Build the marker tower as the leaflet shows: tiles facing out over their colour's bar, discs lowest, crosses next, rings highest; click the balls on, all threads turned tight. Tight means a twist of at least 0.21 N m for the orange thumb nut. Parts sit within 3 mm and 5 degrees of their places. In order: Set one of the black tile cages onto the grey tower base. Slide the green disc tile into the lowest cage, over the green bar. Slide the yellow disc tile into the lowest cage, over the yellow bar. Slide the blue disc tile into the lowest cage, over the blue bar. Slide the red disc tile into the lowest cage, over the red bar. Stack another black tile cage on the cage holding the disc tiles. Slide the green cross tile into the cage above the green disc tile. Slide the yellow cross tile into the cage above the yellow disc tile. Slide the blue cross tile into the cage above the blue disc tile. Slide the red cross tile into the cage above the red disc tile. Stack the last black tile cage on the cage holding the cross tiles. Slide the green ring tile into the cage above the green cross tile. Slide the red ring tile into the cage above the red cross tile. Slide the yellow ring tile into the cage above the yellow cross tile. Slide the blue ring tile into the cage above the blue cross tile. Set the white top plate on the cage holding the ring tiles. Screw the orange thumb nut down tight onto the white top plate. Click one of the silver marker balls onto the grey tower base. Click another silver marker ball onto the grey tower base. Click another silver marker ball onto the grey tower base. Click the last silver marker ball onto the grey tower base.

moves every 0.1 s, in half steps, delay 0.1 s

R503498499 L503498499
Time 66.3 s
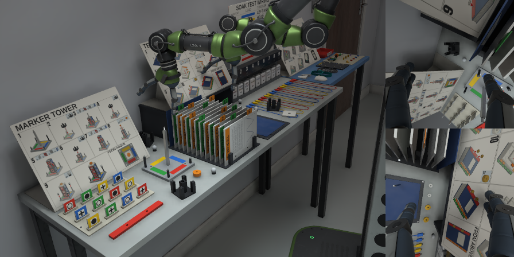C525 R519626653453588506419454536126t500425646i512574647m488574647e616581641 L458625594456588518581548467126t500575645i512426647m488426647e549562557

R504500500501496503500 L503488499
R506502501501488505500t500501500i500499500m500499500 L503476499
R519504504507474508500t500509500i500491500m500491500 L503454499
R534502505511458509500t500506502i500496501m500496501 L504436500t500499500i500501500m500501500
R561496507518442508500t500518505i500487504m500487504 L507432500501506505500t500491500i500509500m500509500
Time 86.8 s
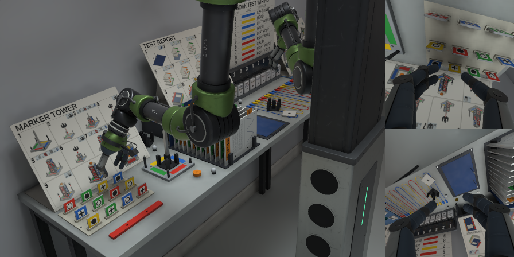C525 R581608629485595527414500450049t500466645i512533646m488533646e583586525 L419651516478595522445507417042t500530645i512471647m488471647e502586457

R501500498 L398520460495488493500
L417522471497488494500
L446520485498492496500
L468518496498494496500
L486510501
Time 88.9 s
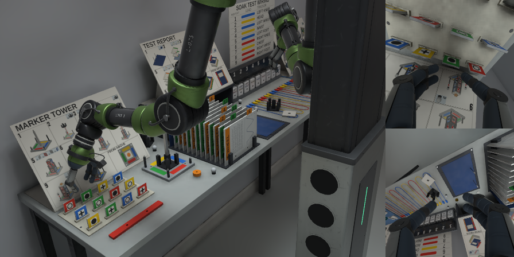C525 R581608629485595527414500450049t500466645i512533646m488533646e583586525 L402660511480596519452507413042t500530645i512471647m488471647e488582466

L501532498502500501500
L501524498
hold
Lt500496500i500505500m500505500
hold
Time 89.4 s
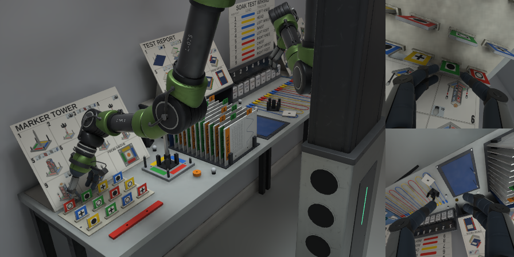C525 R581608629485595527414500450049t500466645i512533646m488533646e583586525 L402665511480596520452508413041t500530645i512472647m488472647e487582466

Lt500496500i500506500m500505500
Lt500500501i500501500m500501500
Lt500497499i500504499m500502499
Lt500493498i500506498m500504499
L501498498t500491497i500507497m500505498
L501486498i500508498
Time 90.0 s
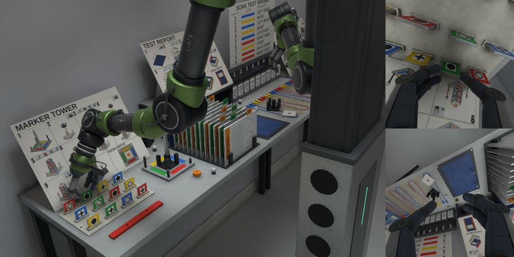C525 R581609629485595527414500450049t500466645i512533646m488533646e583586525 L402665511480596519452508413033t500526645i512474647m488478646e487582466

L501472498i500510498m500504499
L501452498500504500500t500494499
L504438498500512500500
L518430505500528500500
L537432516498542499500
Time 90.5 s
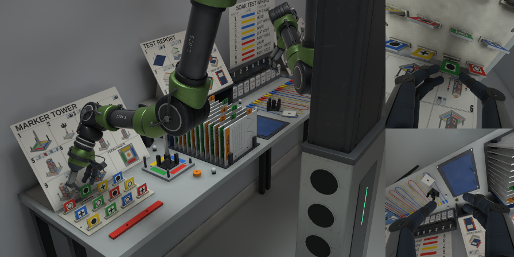C525 R581608629485595527414500450049t500466645i512533646m488533646e583586525 L402656511481596520448508415030t500525645i512474647m488482645e490583463

L566442538498558499500
L589452558498568499500
L606462572500572500500
L612472578500574500500
L617482578500572500500
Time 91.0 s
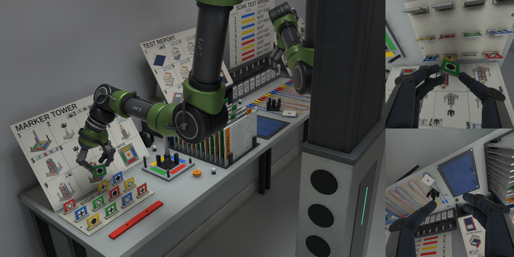C525 R581608628485595527413500450049t500466645i512533646m488533646e583586525 L419645522492596525415507447030t500525645i512474647m488483645e502586457

L617488578500572500500
L618494579501572498500
L618502579501574498500
L616510580501576498500
L608516578501574498500
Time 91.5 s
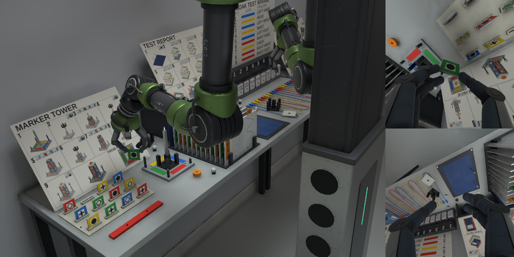C525 R581609629485595527414500450049t500466645i512533646m488533646e583586525 L445643540506597525400506500030t500525645i512474647m488483645e507587454

L589524570501568498500t500493498i500511497m500501500
L567528559501558498500
L539528541503544499500
L520524525503528499500
L506514510503514499500
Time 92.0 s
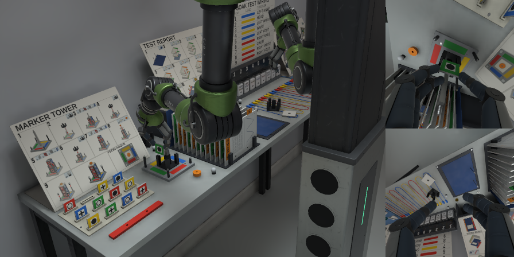C525 R581609629485595526414500450049t500466645i512533646m488533646e583586525 L461649553517597519411507544029t500525645i512474647m488483645e506586458

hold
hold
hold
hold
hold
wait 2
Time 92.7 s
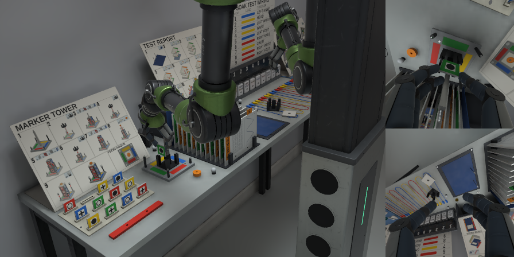C525 R581609629485595527414500450049t500466645i512533646m488533646e583586525 L462650554518597519412507548029t500525645i512474647m488483645e506586458

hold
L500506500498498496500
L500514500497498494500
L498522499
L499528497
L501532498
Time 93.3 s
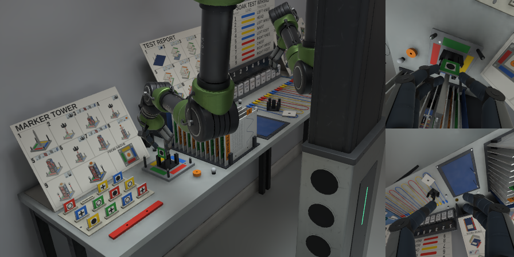C525 R581609629485595527414500450049t500466645i512533646m488533646e583586525 L462653555520596518412510547024t500521644i512479646m488482645e505586460

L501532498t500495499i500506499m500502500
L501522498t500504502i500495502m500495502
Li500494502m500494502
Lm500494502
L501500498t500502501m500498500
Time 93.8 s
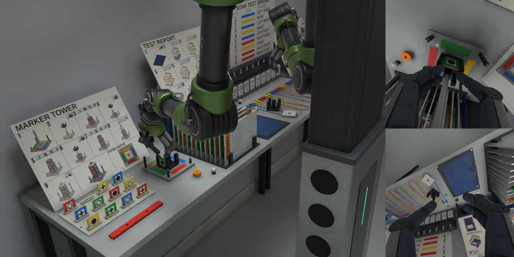C525 R581609629485595527414500450049t500466645i512533646m488533646e583586525 L462658555520596518412510547027t500522645i512479646m488477647e504586461

hold
Lt500502501
L501492498
L501478498
L499464495500494500500t500508500i500493500m500493500
L494456487500484500500t500507500
L481460464500470500500
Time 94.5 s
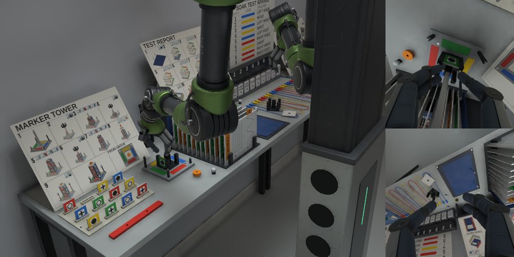C525 R581609629485595526414500450049t500466645i512533646m488533646e583586525 L461654554520596518411510545034t500527646i512475646m488475647e505586460

L463466435500454500500t500502500
L446474405500442500500
L432482385501434503500
L425490374499432502500
L423496368499432502500
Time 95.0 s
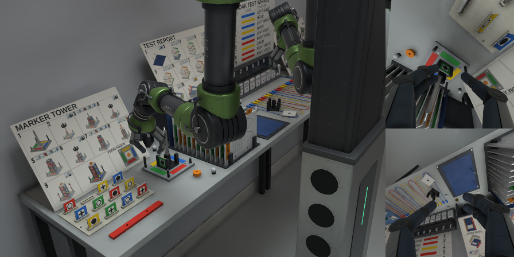C525 R581609629485595527414500450049t500466645i512533646m488533646e583586525 L451648537511596525401509508042t500530646i512471646m488471647e510587449

L421500367499434502500
L421504367499436502500
L423510368499436502500
L423512368497434501500
L423518368496432502500
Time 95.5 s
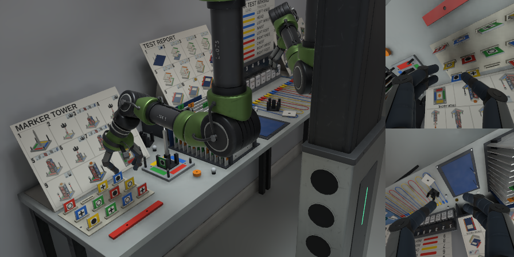C525 R581609629485595527414500450049t500466645i512533646m488533646e583586525 L433648509498596528409510459042t500530646i512471646m488471647e516587444

L422522370496432502500
L430528381496434502500
L440532399497438501500
L456532424497448501500
L472528452497460501500
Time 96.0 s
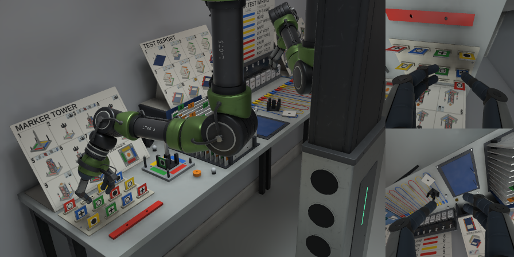C525 R581608629485595527414500450049t500466645i512533646m488533646e583586525 L417654483485596522440509421042t500530646i512471646m488471647e512587447

L488520477497476501500
L496510491499488502500
hold
hold
hold
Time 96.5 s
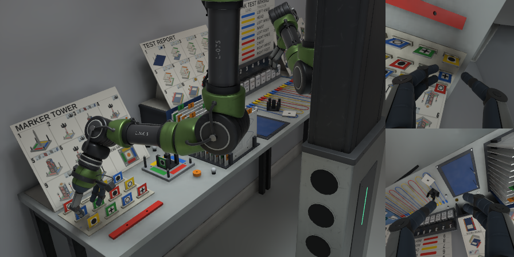C525 R581608628485595527414500450049t500466645i512533646m488533646e583586525 L415657479481596519452508413042t500530646i512471646m488471647e511587448

hold
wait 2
L501506498
L503516499501500503500
L503530499
L503536499
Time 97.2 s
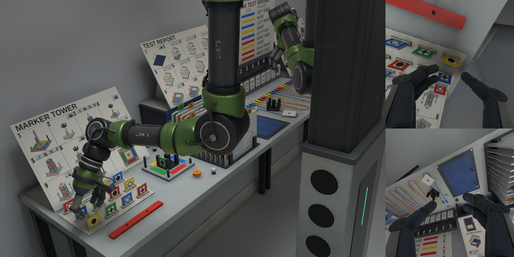C525 R581608628485595527414500450049t500466645i512533646m488533646e583586525 L415660479481596519452507413042t500530646i512471646m488471647e511587448

L501532498502500501500
L501524498
hold
L501504498t500495500i500504500m500504500
Lm500505500
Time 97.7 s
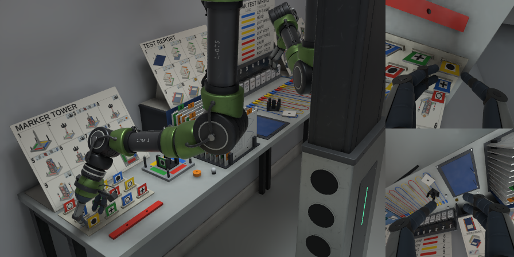C525 R581608629485595527414500450049t500466645i512533646m488533646e583586525 L415665479480596519452508413041t500530646i512472646m488471647e510587448

Lt500495500i500504500
Lt500499500i500499500m500505500
Lt500497499i500502500m500501500
Lt500494498i500505499m500503499
L501496498t500491497i500508498m500504498
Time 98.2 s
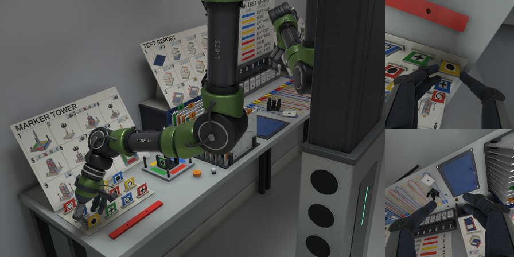C525 R581608628485595527414500450049t500466645i512533646m488533646e583586525 L415665479480596519452508413034t500525645i512473647m488477646e510587448

L501484498
L501468498i500510498m500503499
L502450501503492502500t500494499
L502438504508482507500
L510432519515460511500
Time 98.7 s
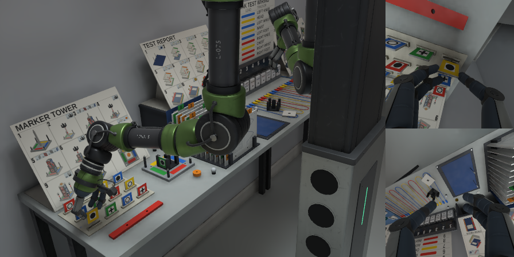C525 R581608628485595527414500450049t500466645i512533646m488533646e583586525 L415658479478595520456509411030t500524645i512472647m488481645e512587447

L518432538522440515500
L531438559529422514500
L540444576532414512500
L546450589537410507500
L548456597538410501500
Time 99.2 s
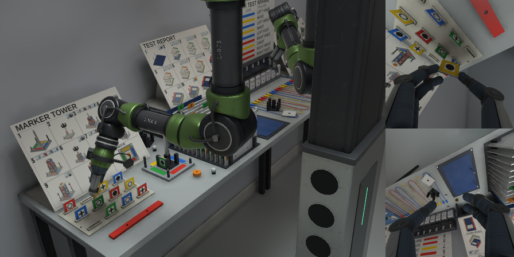C525 R581608628485595527414500450049t500466645i512533646m488533646e583586525 L421644492456588521508527404030t500524645i512472647m488481645e513587446

L551464603541410496500
L551470608543410493500
L554474611545412486500
L553476613545412482500
L553476616542412475500i500511497m500501500
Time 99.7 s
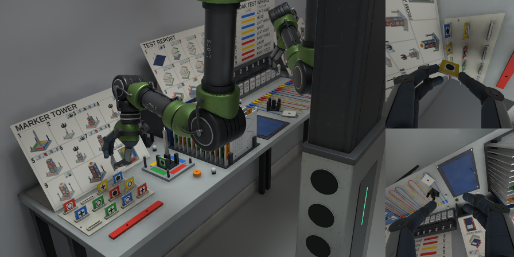C525 R581608629485595527414500450049t500466645i512533646m488533646e583586525 L432637516448584514566550444030t500524645i512472647m488481645e506587453

L551474619538412469500
L551472619531414462500
L548472617525414457500
L547474615518414453500
L545480611512412451500
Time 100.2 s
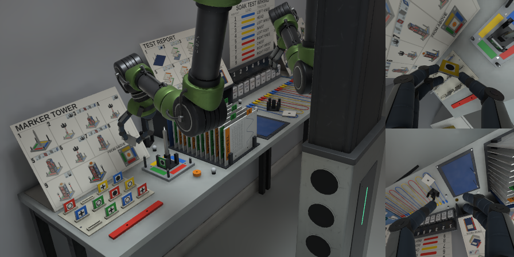C525 R581609629485595527414500450049t500466645i512533646m488533646e583586525 L443632542466594503594534509030t500524645i512473647m488482645e496583469

L547494603506412453500
L549510592501410454500
L556536576494410458500
L557560558490412462500
L553576533486424469500
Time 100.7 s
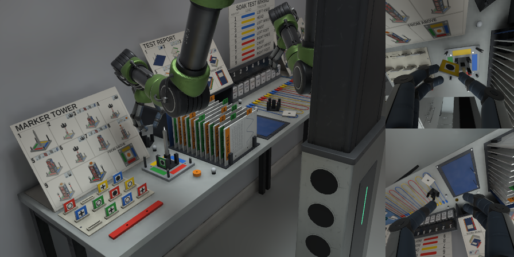C525 R581609629485595527414500450049t500466645i512533646m488533646e583586525 L455636561501599489573507568030t500524645i512473647m488482645e489577482

L543580513484438475500
L531568499487458483500
L517548494490474490500
L508526493
L503510495498494499500
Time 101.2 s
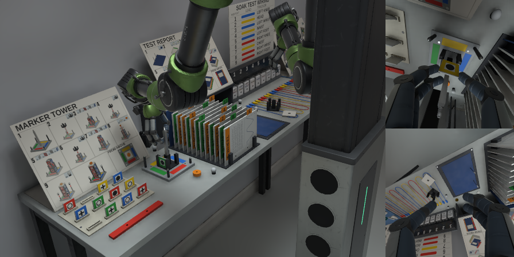C525 R581609629485595527414500450049t500466645i512533646m488533646e583586525 L462650562519597481549507587030t500524645i512473647m488482645e488576485

hold
hold
hold
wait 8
L502506497497500501500
L502514497495500501500
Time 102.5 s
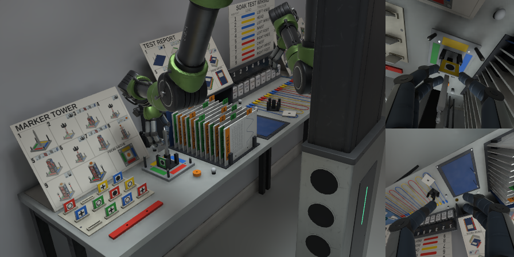C525 R581609629485595527414500450049t500466645i512533646m488533646e583586525 L462650562518596481548508588030t500524645i512473647m488482645e488576485

L501522498
L501526498496500502500
L501530498
L501532498
L501524498
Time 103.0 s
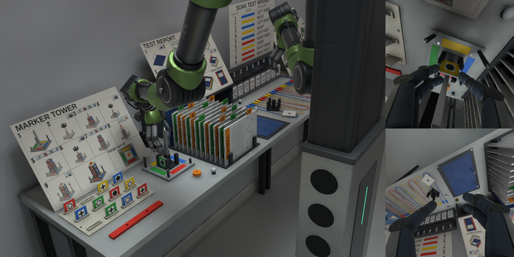C525 R581609629485595527414500450049t500466645i512533646m488533646e583586525 L462657562517596478548511587030t500524645i512473647m488482645e487574488

hold
hold
Li500512497m500501500
hold
Lt500496499i500509498
Lt500499500i500503500
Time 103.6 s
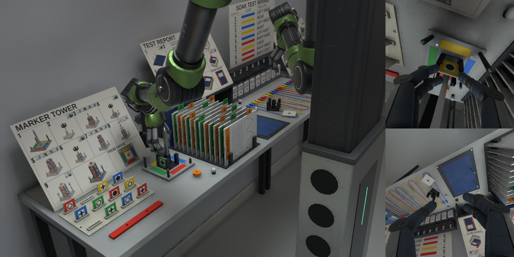C525 R581609629485595527414500450049t500466645i512533646m488533646e583586525 L462658562517596479548511587030t500523645i512472647m488481645e486574489

Lt500501500i500499500m500499500
Lt500503500i500498500m500498500
Lt500504500i500497499m500496500
hold
L500500496t500504501
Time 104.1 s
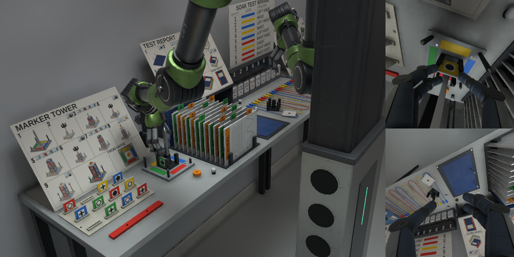C525 R581609629485595527414500450049t500466645i512533646m488533646e583586525 L462658562517596479548511587033t500525644i512469647m488479645e486574489

Lt500504501i500501500
L500498496t500504501i500502500m500497500
L501486498m500496501
L499472497502500501500i500502500m500495501
L493458496505500503500
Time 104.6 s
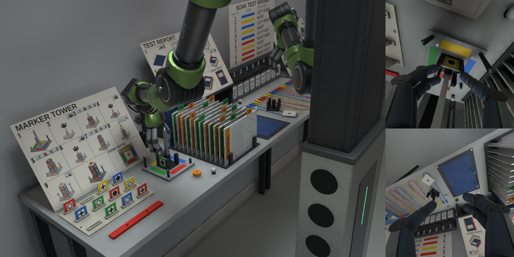C525 R581609629485595526414500450049t500466645i512533646m488533646e583586525 L462657562517596478548511587040t500529645i512470646m488475645e487575488

L483452490508500507500m500497501
L459456472512498511500
L434466451516500516500
L409482429520500521500
L398496416521502524500
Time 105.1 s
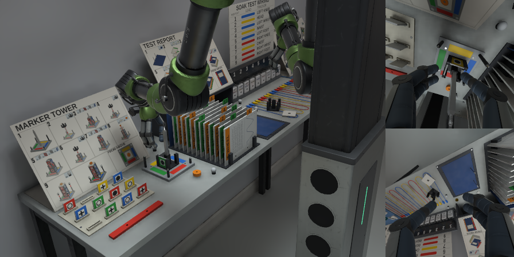C525 R581609629485595526414500450049t500466645i512533646m488533646e583586525 L453648557510599487547507588041t500529645i512471646m488471647e489580477

L393510409523500525500
L395522410523502525500t500501500
L408534420521502524500
L423542433519500520500
L451542453514500515500
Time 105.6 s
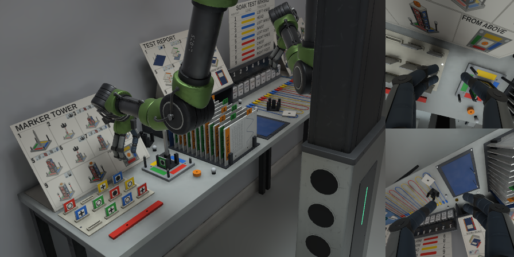C525 R581608628485595527414500450049t500466645i512533646m488533646e583586525 L431652539492600505547500588042t500530645i512471646m488471647e491583464

L474534473509500512500
L491520488
hold
hold
hold
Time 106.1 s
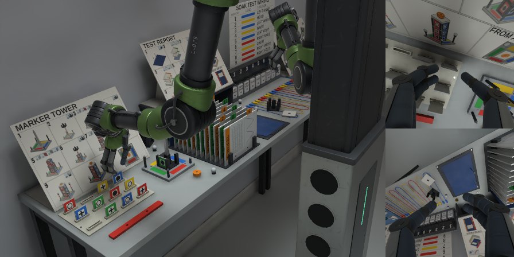C525 R581608629485595527414500450049t500466645i512533646m488533646e583586525 L425658534486598510547498588042t500530645i512471646m488471647e492584462

hold
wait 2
L501506498
L500516500
L500528500
L503536499
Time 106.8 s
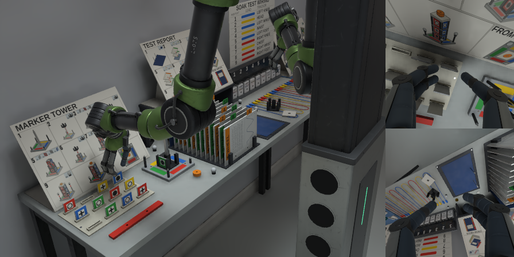C525 R581608629485595527414500450049t500466645i512533646m488533646e583586525 L425661535486599510547498588042t500530645i512471646m488471647e491583463

L503532499502500501500
L501522498
hold
hold
hold
